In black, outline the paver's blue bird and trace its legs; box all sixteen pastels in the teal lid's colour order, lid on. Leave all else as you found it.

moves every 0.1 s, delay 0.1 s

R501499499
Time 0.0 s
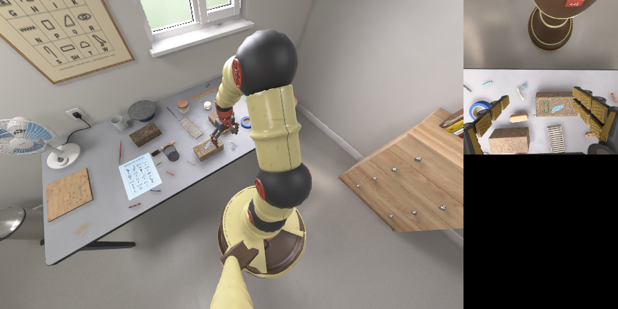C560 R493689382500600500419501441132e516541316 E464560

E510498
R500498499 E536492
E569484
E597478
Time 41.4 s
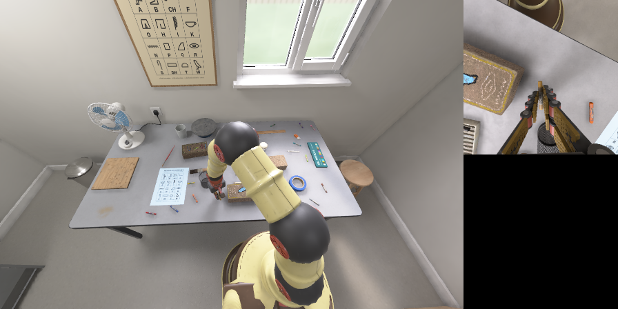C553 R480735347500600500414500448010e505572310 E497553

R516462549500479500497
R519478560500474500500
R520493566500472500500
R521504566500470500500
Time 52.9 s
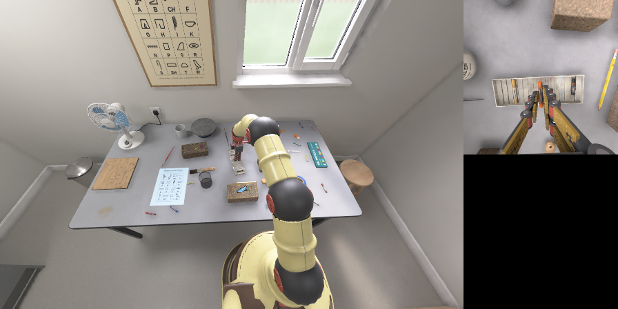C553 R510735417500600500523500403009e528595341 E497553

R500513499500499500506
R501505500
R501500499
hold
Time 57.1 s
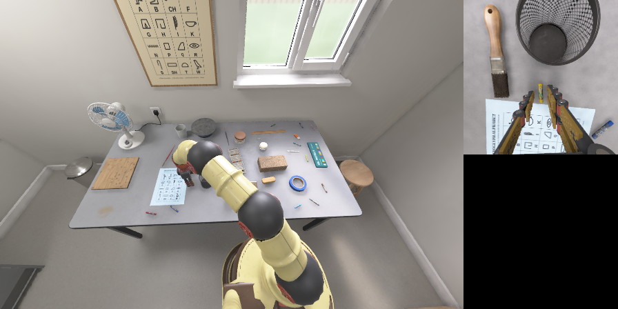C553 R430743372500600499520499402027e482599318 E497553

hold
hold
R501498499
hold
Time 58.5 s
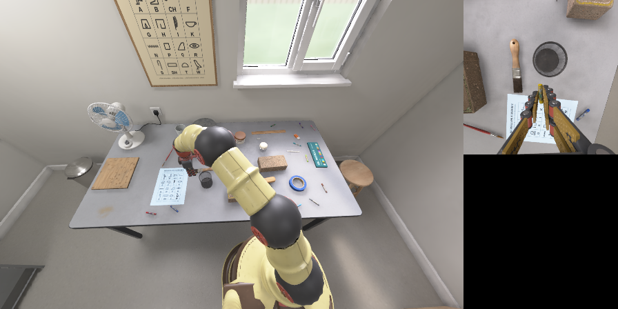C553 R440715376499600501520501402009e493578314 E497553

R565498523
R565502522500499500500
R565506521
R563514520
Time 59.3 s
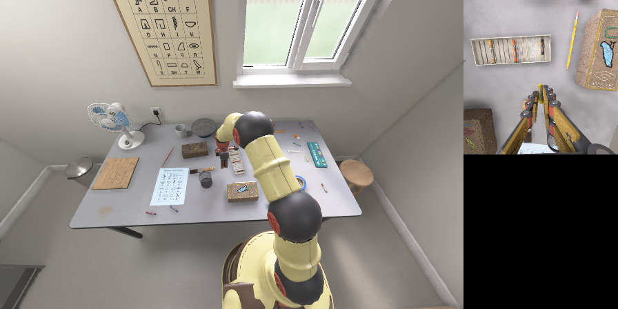C553 R490722393499600499522500403009e518577326 E497553

R544521513
R535516511
R528512509
R518507506
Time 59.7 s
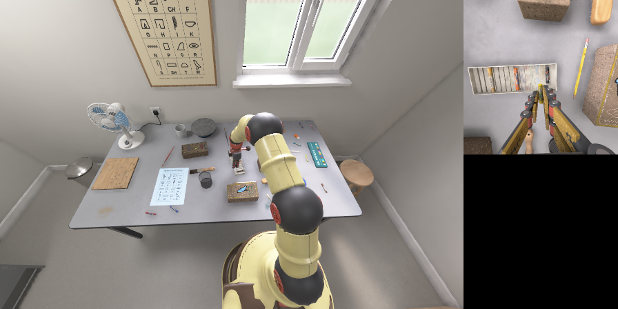C553 R508732399499600499523500403009e526583332 E497553

R511504503
R506500501
hold
hold
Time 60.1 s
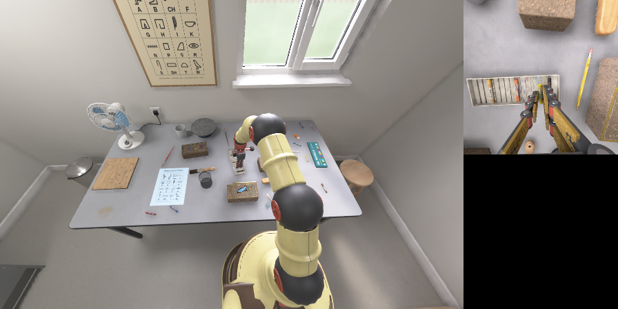C553 R514734401500600500523500403009e529585334 E497553

hold
hold
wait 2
R502505495
R503511492
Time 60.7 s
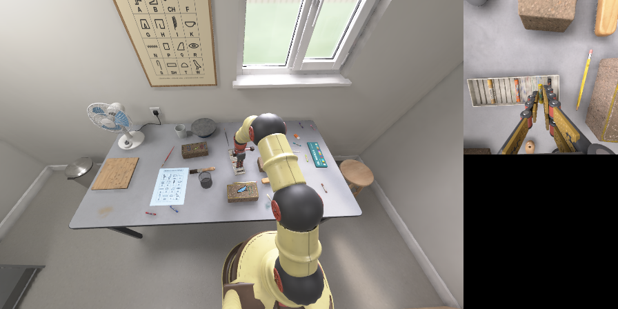C553 R514735401500600500523500403009e529586334 E497553

R503514492
R501511496500500500506
R501506498
hold
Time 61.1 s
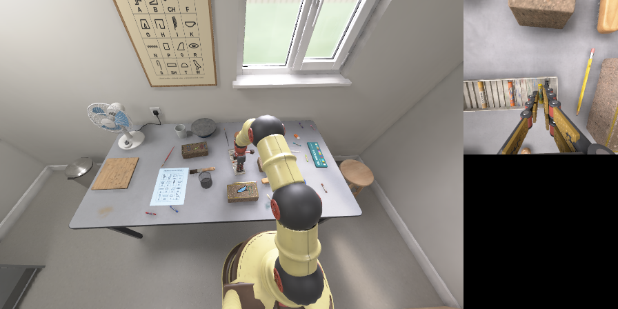C553 R514740399500600500523500403009e529588335 E497553

hold
hold
hold
R498492498
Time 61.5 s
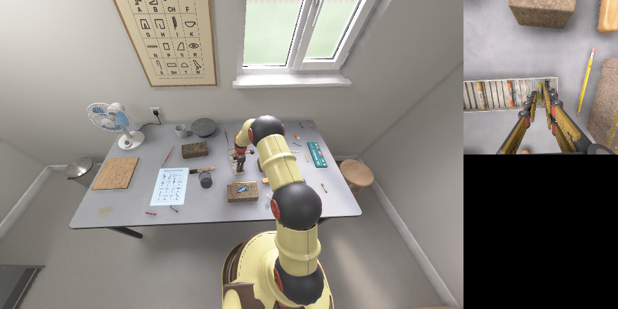C553 R514740399500600500523500403016e529588335 E497553

R493484495500500500514
R481474489501501500500
R468468481500502500500
R455466476500503500500
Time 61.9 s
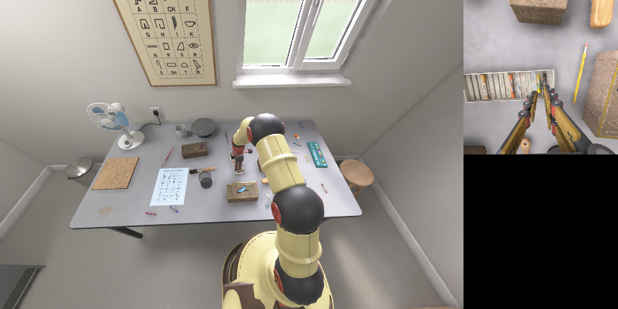C553 R506731395500600501522501402018e525581329 E497553

R449467473500504500500
R446468470499504501500
R445468470499504501500
R445472470499505501500
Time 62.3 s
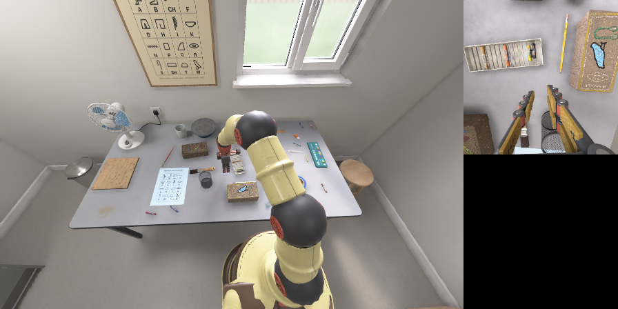C553 R488720386500600501517501402030e518574322 E497553

R443478469499506500500
R441487468499506500500
R439494467499506501500
R439498467499506501500
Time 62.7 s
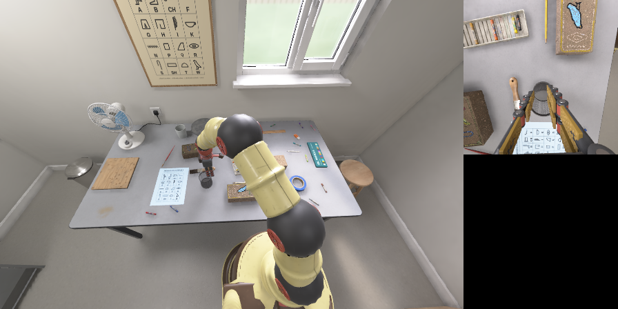C553 R461713372501600501508501400030e504569311 E497553

R439499467499506501500
R439502467499506501500
R440507467500506501500
R440509468500507501500
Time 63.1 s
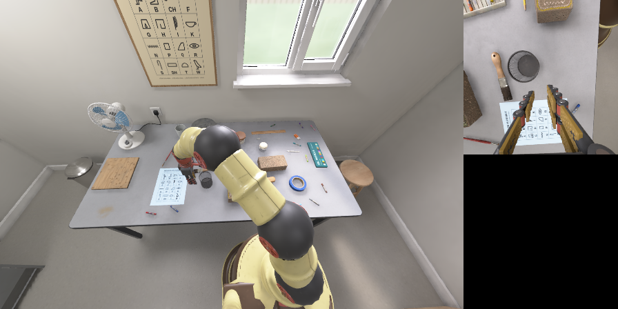C553 R439714360501600500500500400030e494571306 E497553

R441511468500507501500
R441513468499506501500
R441514467499505501500
R440513467500505501500
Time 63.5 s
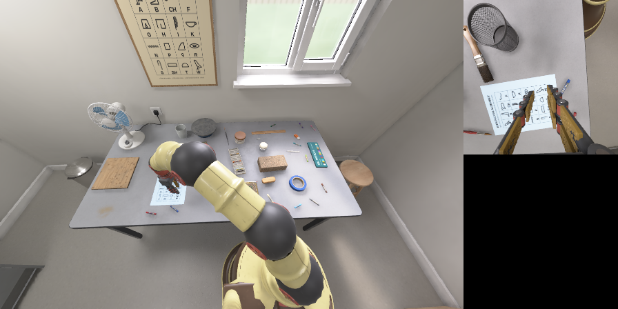C553 R411720346501600500491500400030e476582299 E497553

R440512468500506501500
R442512468500505501500
R444512469500504501500
R449512472500504502500
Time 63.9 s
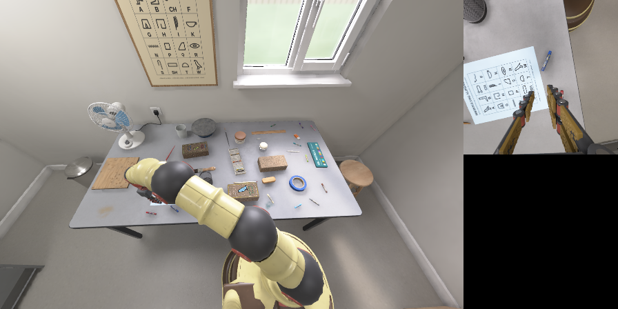C553 R387725333501600500484501401030e463594293 E497553

R455510476500503502500
R465507481500502501500
R473505484
R482503489500501501500
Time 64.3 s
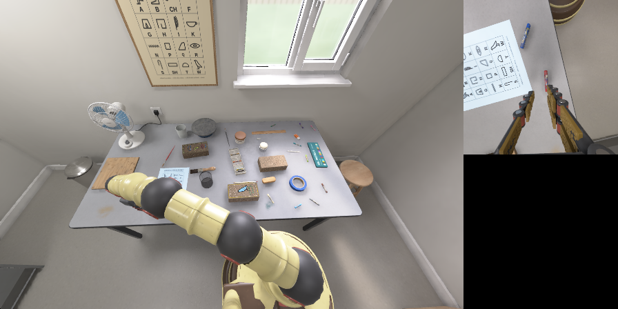C553 R371729325501600500480501402030e455606289 E497553

R490501493
R496499497
hold
hold
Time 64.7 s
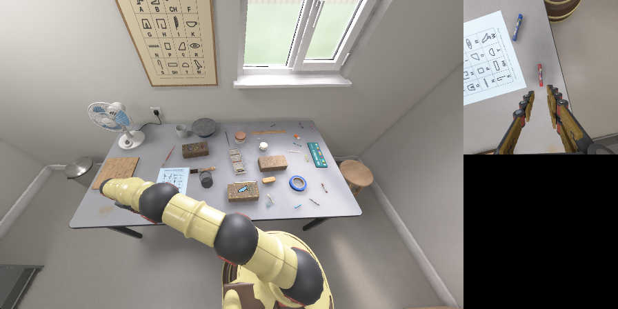C553 R368730323501600500480500402030e453608288 E497553

hold
R505502498
R511507497
R519514496500499501500
R523519495500498501500
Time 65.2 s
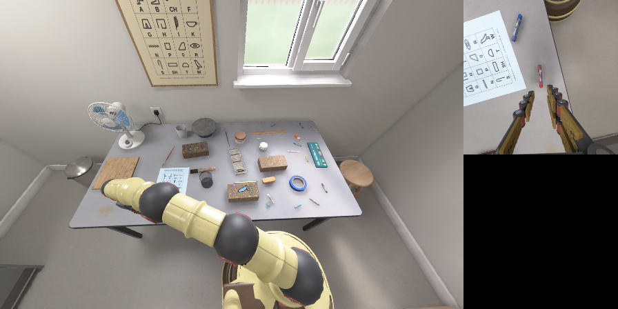C553 R370732323500600500480500402030e454608288 E497553

R519521496
R511519497500499500478
R505514499
R503509499
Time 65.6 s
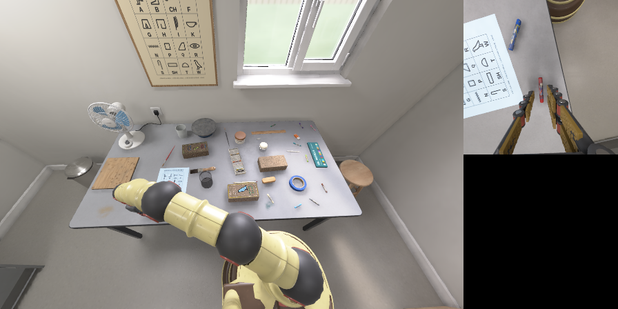C553 R377741321499600500482500402030e455609289 E497553

hold
R501499499
hold
hold
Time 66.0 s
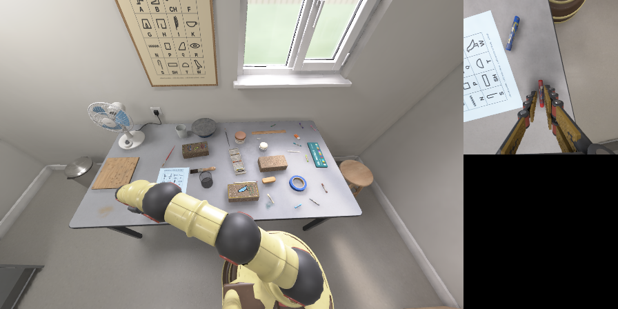C553 R377743322499600500482500402010e455609289 E497553

hold
R504490501
R509481504500500500497
R522471513500499500497
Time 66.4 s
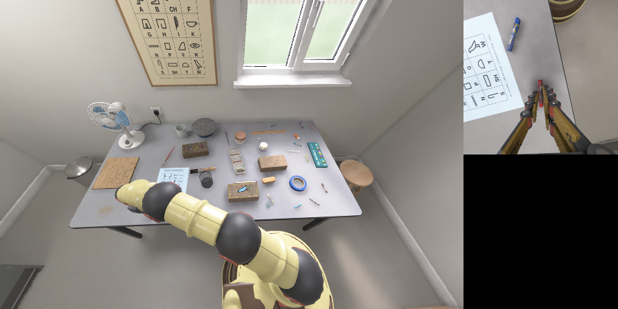C553 R378741322500600500482500402010e455609289 E497553

R537467522500498500497
R549468531500497500497
R557472536500496500497
R560477538500495499497
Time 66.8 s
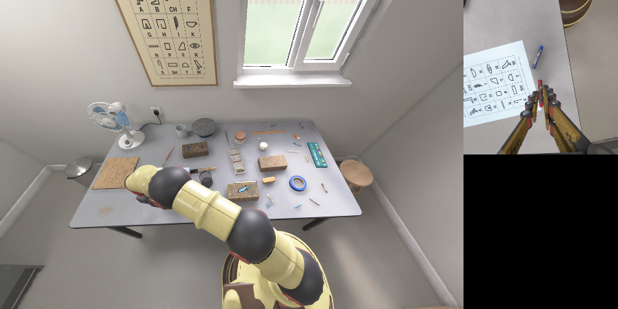C553 R396728334499600500486500401010e467590295 E497553

R560477538500495499497
R560477538500495499497
R560477538500494499497
R561477538500494499497
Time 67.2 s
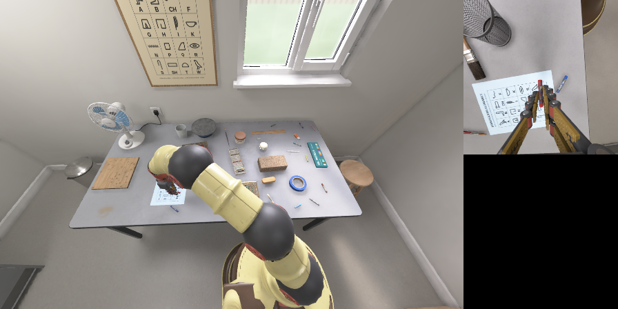C553 R420719350498600500493500400010e482579302 E497553

R561479538500494499497
R561483539500494499497
R562490539500493499497
R563495540501493499497
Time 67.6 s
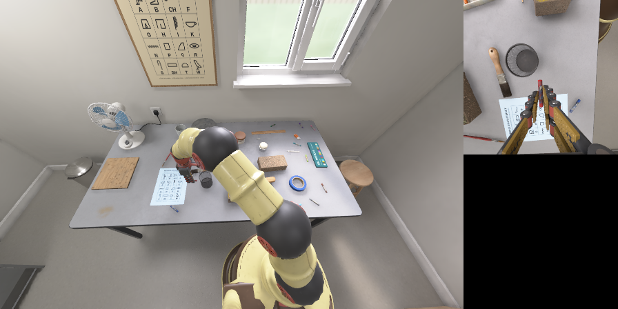C553 R444713366498600499502499400010e496572308 E497553

R563498540501494499497
R563500540501494499497
R563503539500494499497
R561511538500494499497
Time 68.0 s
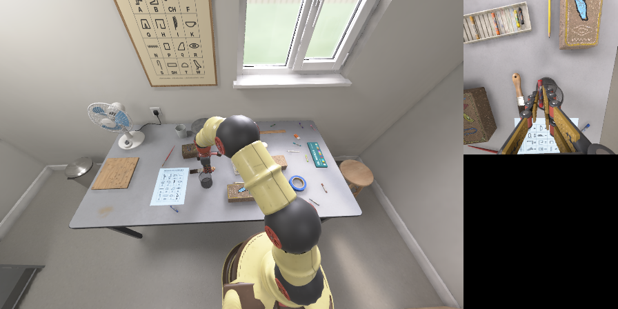C553 R470714382499600499511500401010e509572317 E497553

R559520538501494499497
R558527537501494499500
R557529536501495499500
R552527532501496499497
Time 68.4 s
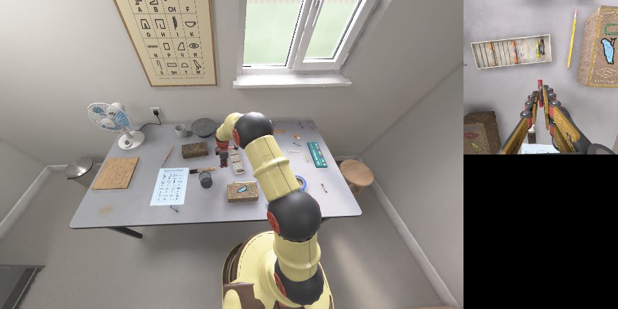C553 R490722396499600499518499402010e517577325 E497553

R546524528501497500497
R538519523501498500497
R530514518501498499497
R520509512502499499497
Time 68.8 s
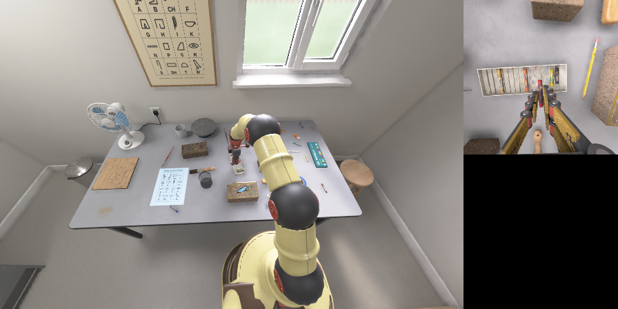C553 R508733407499600499523499403010e527588336 E497553

R512505507502499500497
R506501503501500500500
hold
R501499499500500500497
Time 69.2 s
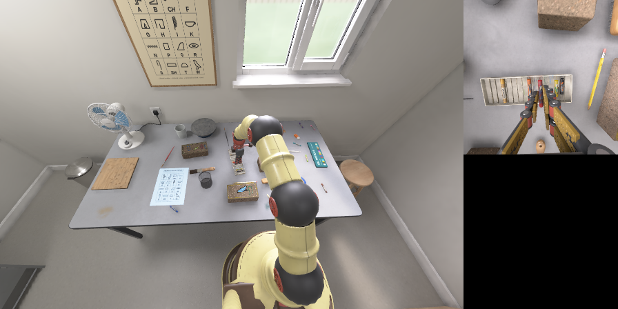C553 R512734410500600500523500403010e528590337 E497553

R501499499500500500497
hold
hold
R500506498500500500497
R499514498
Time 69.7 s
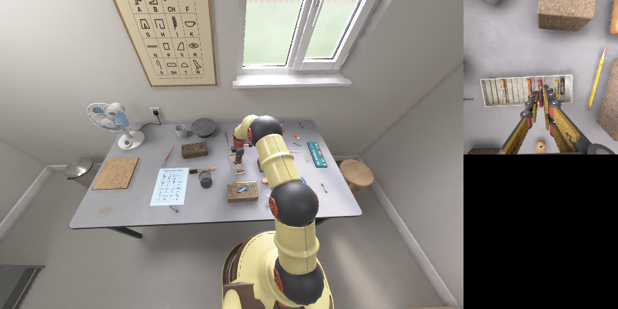C553 R512735410500600500523500403010e528591337 E497553

R500518498
R500513500501500500510
R501505499501500500505
R501500498
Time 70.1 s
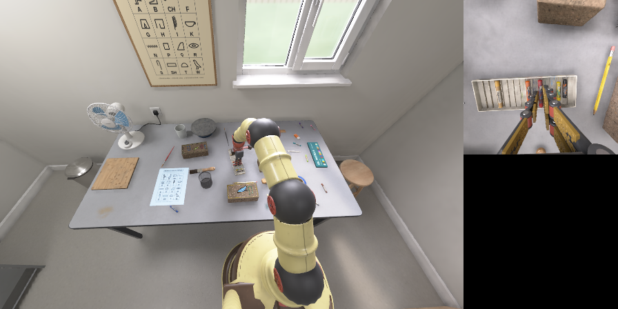C553 R511741409500600500523500403010e528595339 E497553

hold
hold
hold
hold
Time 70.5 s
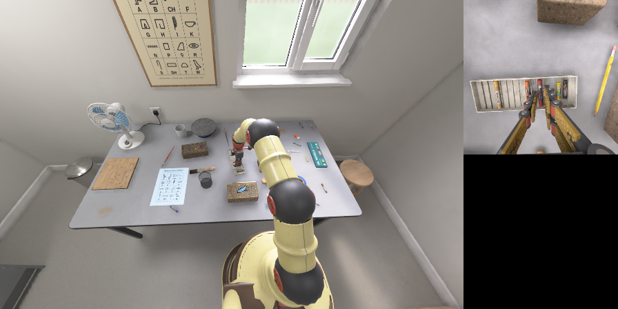C553 R511741409500600500523500403015e528595339 E497553

hold
R498491497
R494483494500500500515
R483474487500501500500
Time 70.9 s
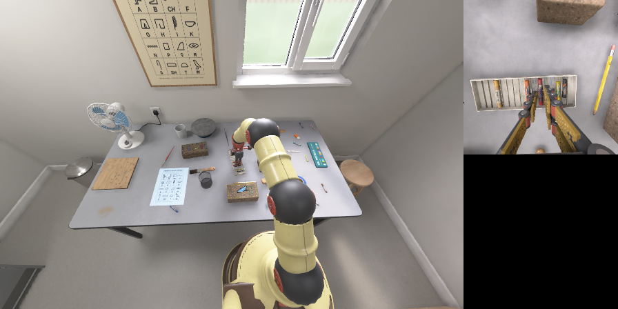C553 R510740409500600500523500403015e527594338 E497553

R472469478500504500500
R460467470500506500500
R454467466499508500500
R451468464499510500500
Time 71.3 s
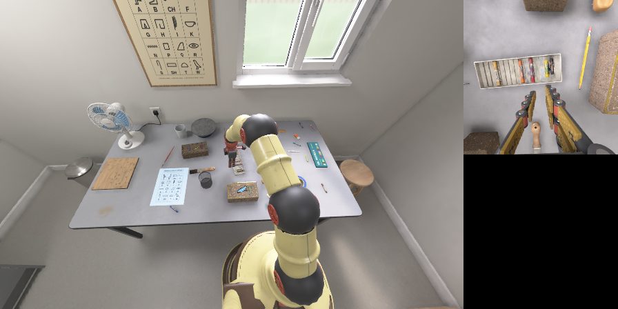C553 R498728399500600501517501401026e522584331 E497553

R450468464499511500500
R450470463499512501500
R449473463499513501500
R448482462499514501500
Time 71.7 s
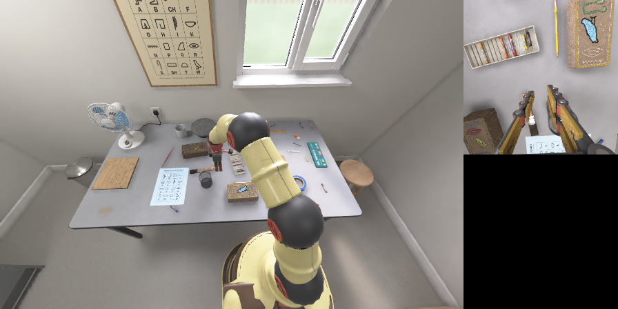C553 R477716385500600501501501400030e513573320 E497553

R446491460499514500500
R445498459499514500500
R444499460499514501500
R445502460499514501500
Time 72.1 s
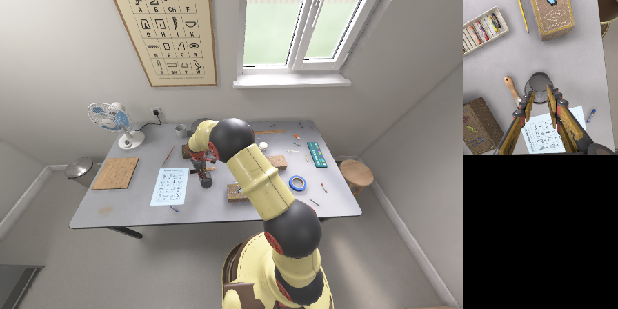C553 R455713369501600501481501402030e502570310 E497553

R446505460499513501500
R446512460499513501500
R447518462500512501500
R449522463500511501500
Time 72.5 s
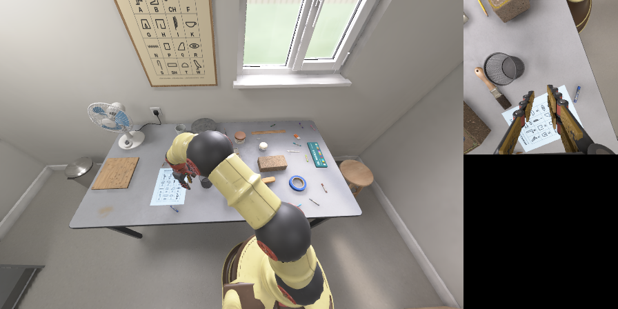C553 R432717353501600500462500407030e490573303 E497553

R451521464500510501500
R455518467500509501500
R461516471500507501500
R470513477499505501500
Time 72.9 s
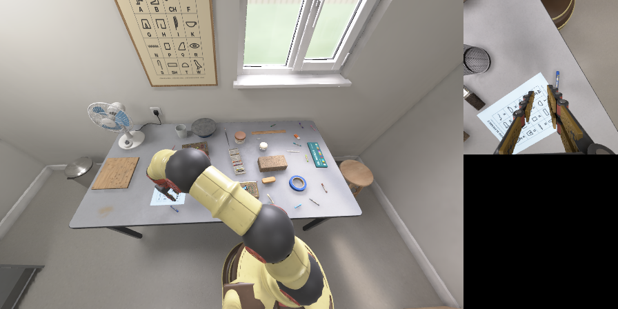C553 R413725339501600501450501413030e477582298 E497553

R477510482499503501500
R484505488500502501500
R490503492500501501500
R497500496500501501500
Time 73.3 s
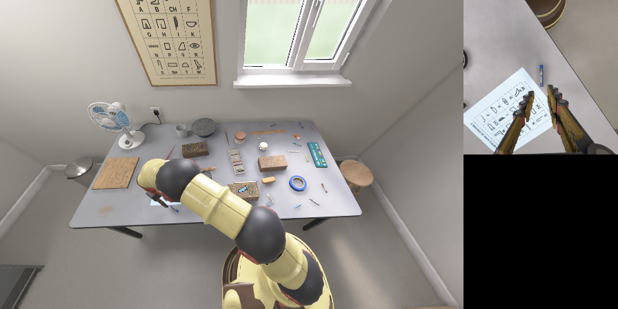C553 R404730333501600500446501416030e470588294 E497553

hold
hold
hold
R504503497
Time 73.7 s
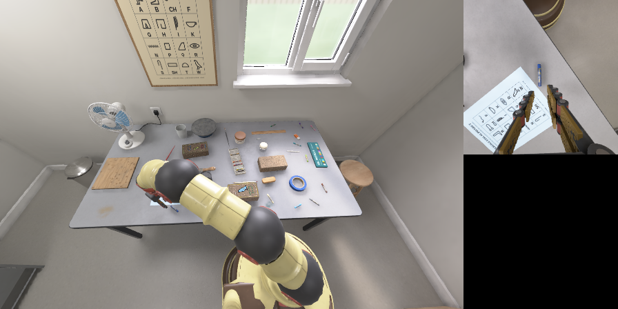C553 R403730333500600500446500416030e470588294 E497553

R509508494
R517514490500501500500
R520518489500502501500
R517521491500502501500
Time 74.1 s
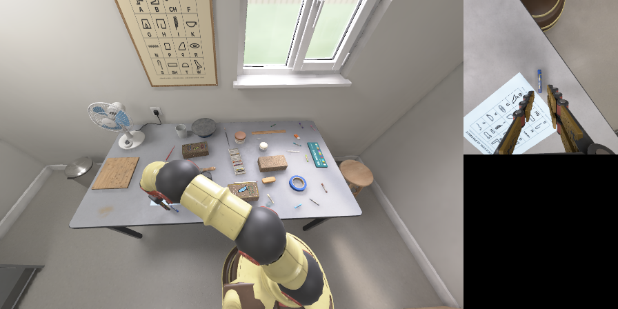C553 R409736329500600500445500417030e470588294 E497553

R511520494500501500478
R505514497
R502509498
R500503500
